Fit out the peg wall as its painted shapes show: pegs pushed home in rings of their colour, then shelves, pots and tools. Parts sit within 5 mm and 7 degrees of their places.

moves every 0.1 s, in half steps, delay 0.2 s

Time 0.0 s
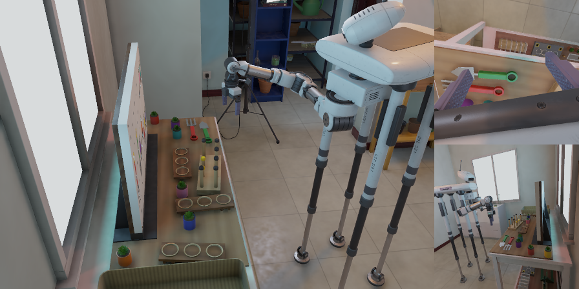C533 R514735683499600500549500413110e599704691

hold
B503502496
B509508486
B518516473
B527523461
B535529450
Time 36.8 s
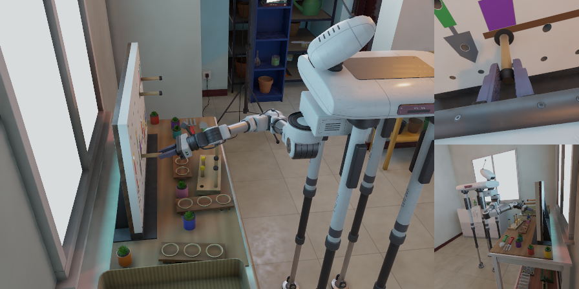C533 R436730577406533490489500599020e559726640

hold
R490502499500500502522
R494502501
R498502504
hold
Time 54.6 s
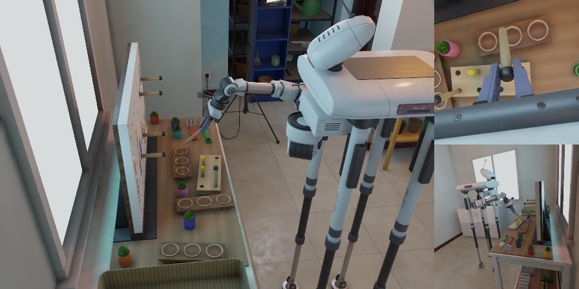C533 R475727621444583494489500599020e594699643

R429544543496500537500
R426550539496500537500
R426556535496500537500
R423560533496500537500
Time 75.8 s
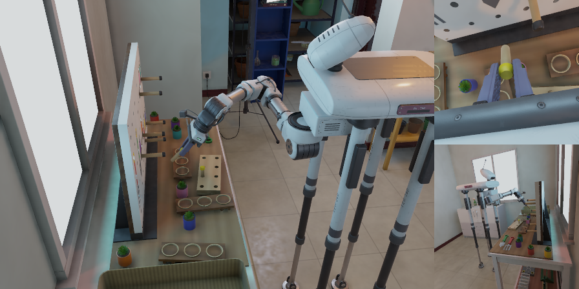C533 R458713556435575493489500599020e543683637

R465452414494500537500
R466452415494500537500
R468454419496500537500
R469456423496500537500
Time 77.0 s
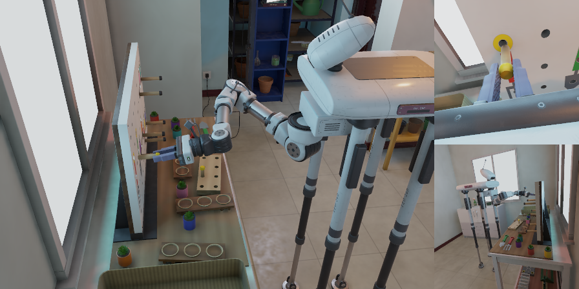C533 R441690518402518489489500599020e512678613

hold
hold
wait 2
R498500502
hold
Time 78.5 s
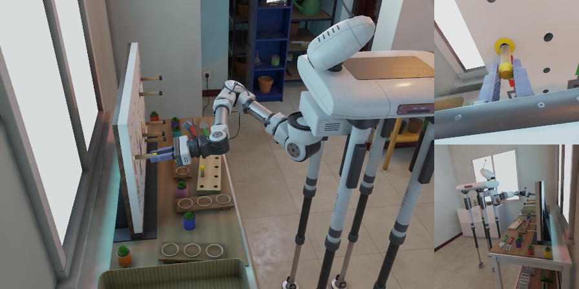C533 R439690518402517489489500599020e511678613

R490502499
R488500497
R481500496e496498497
R469500496e493500495
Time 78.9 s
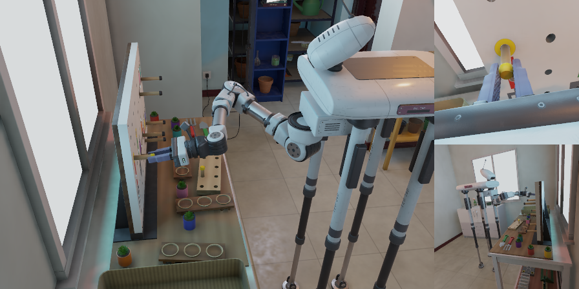C533 R437691517402517489489500599019e510679612

R461502495e491502491
R457502495e491504491
R459502497e493502495
R471502497e494506497
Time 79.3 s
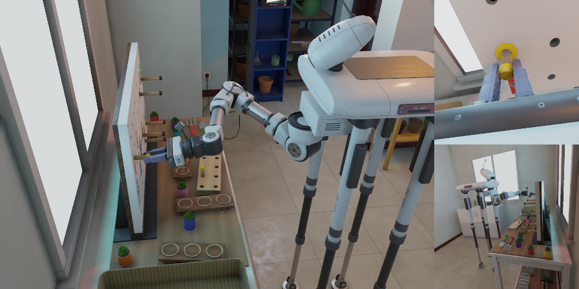C533 R432690516402517490489500599020e509679610

Re496504498
hold
hold
R492502501500498500523
R498502504
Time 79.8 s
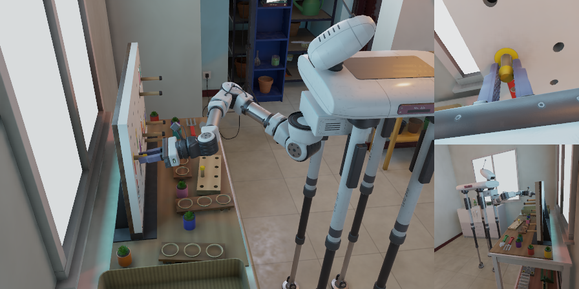C533 R430691516402517489489500599019e508679610

hold
hold
hold
hold
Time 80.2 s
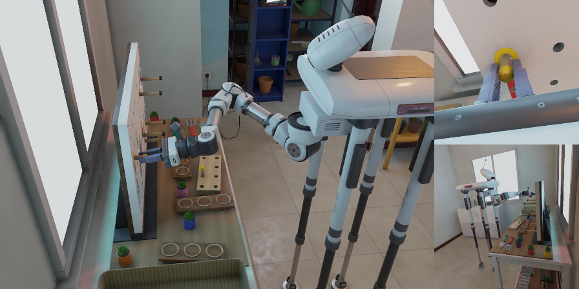C533 R430691517402517488488499599033e509679611

hold
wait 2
R512498501
R527498503
R544500511501502492500
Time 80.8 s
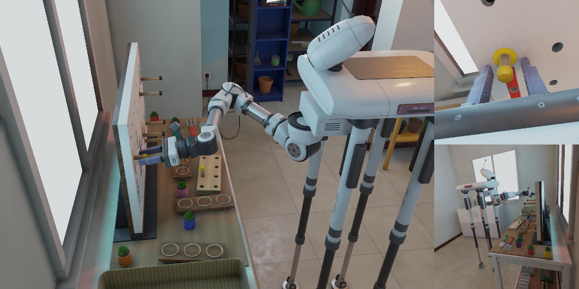C533 R430691517402517489488500599042e509679611

R556504517502502484500e524478517
R558512529503500473500e538476528
R551522542504500465500e545482537
R544530551503500461500
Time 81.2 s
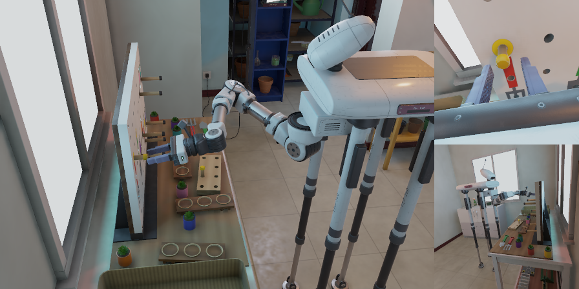C533 R440691519404525489489500599042e514676615

R539534558503500461500
R538538562505500461500
R536542564505500461500
R534546566503500461500
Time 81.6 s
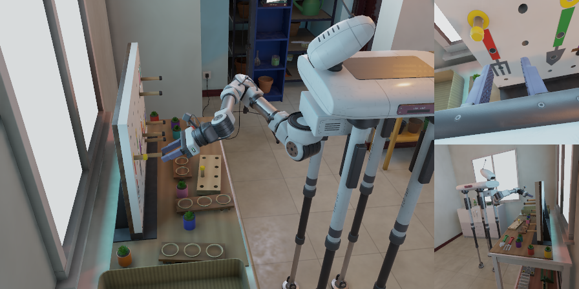C533 R450698531415551490489500599042e525676624

R534548568503500461500
R532550569506500463500
R532552569506500463500
R532554569505500461500
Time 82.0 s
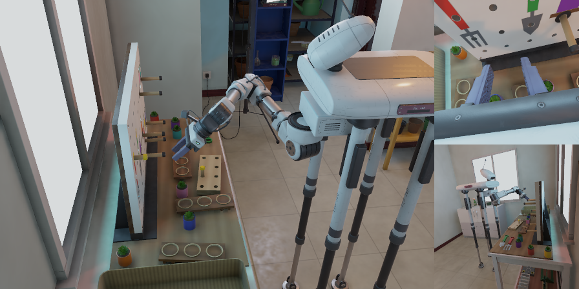C533 R458708546433574492488500599042e535680632

R530554569505502461500
R530556569505502461500
R532558569503500461500
R530558569503500461500
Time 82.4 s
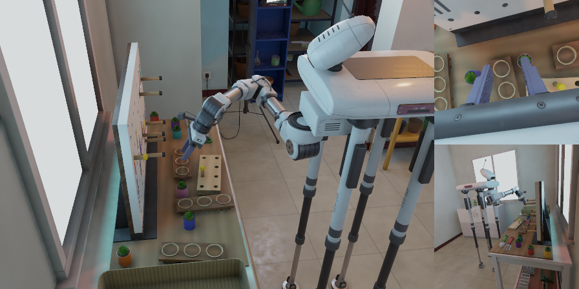C533 R465720561456590495489500599042e542684636

R530558567505500461500
R530558563506500463500
R529558561506500463500
R529554559505500461500
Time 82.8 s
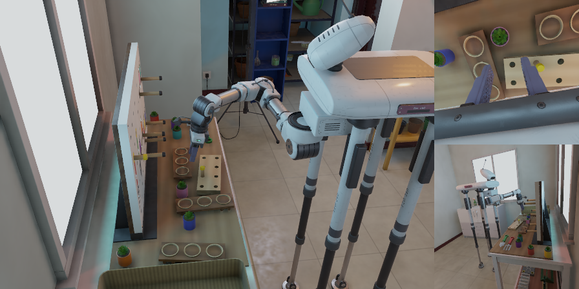C533 R472732575484599498488500599042e546687638

R527550553506500463500
R521542540504500467500
R515532528505500471500e479492490
R510518517504500479500e480478488
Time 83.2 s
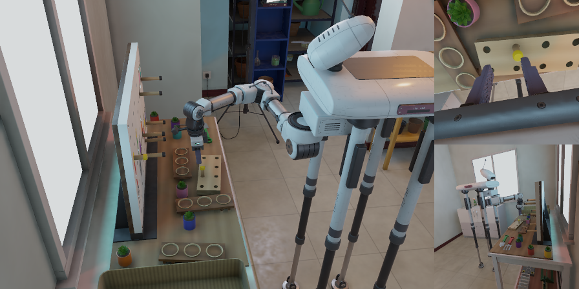C533 R478744587512599501489500599042e544690638

R505508507503500488500e487474490
R502502502501502494500
hold
R500500500
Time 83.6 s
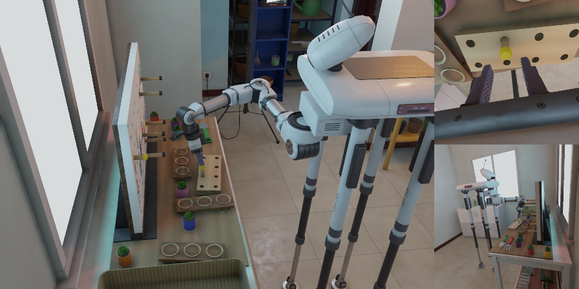C533 R479748591525597503489500599042e541686636

hold
R502502500
R502510500
R502522500
R504540500
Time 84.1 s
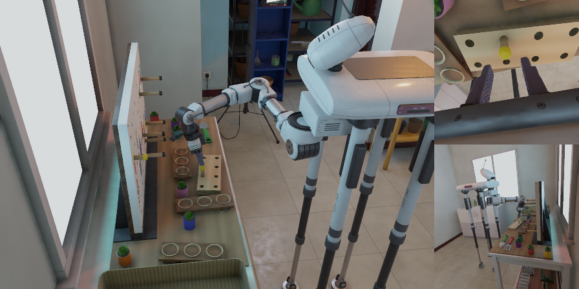C533 R480748591526597503489500599042e541686636

R504550502
R504544502
R504530500500498500460
R502514500500498500460
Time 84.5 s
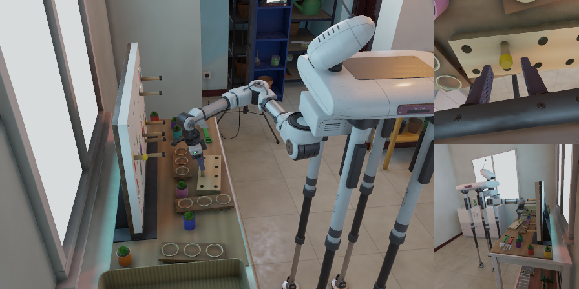C533 R481758591526597503489500599042e541691637

R500506500500500500460
hold
R500500500500500500473
hold
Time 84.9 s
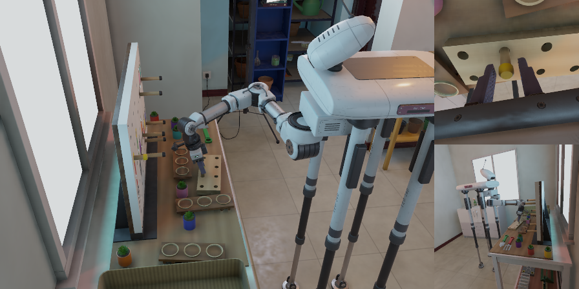C533 R481760591526597503489500599021e541692637

hold
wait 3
R502490500
R500478500500500502500
R498464498499500506500
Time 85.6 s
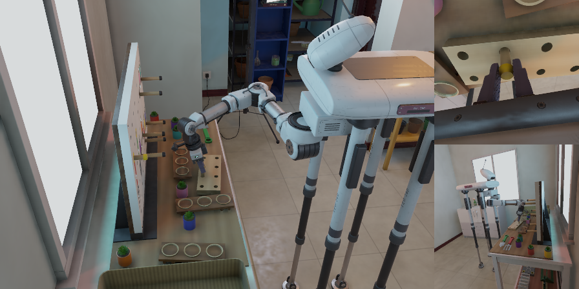C533 R481760591526597503489500599020e541691637

R494456497497500512500
R487454492497500525500
R482452484496500533500
R475446479496500535500
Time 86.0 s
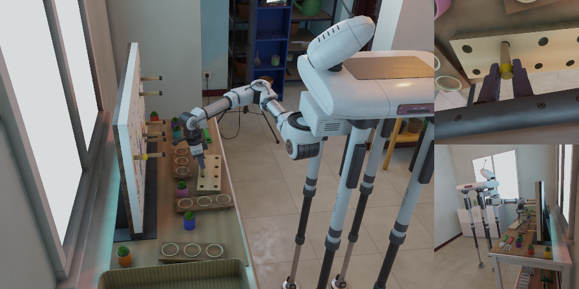C533 R480752590519598502489500599020e545687638

R471442475496500535500
R468440472496500537500
R466438472494500537500
R466436470494500537500
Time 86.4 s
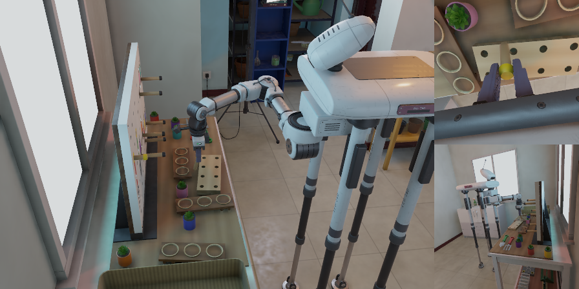C533 R474739585492600499489500599020e552684640

R464438470494500537500
R462438468496500537500e504500502
R460438469496500535500
R460442467496500535500
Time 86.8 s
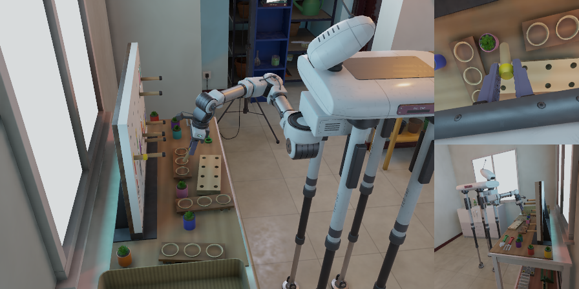C533 R467726579465594496489500599020e554682640

R460444469494500537500
R458444469494500537500
R458446469496500537500
R456448469496500537500
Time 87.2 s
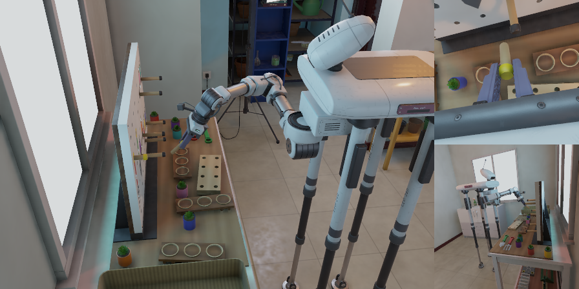C533 R458713572441581493489500599020e553682640

R458450469494500537500
R458454469494500537500
R458456471496500537500
R458460473496500537500
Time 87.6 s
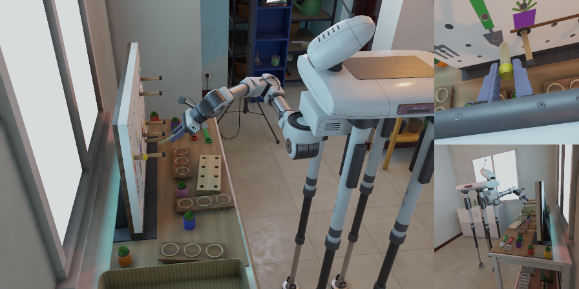C533 R449701565422562491489500599020e549684639

R461466477496500537500
R469474480496500533500
R478480487497500527500
R487488492498500520500
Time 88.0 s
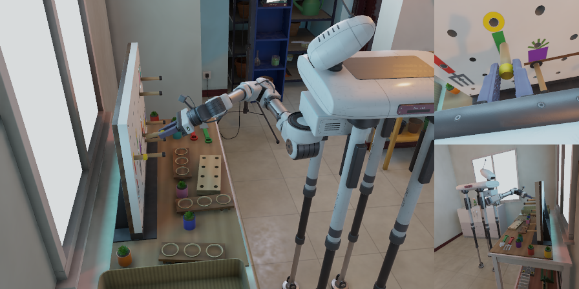C533 R440693559408538490489500599020e543690638

R492494497497500512500
R496498498499500506500
R500500500
hold
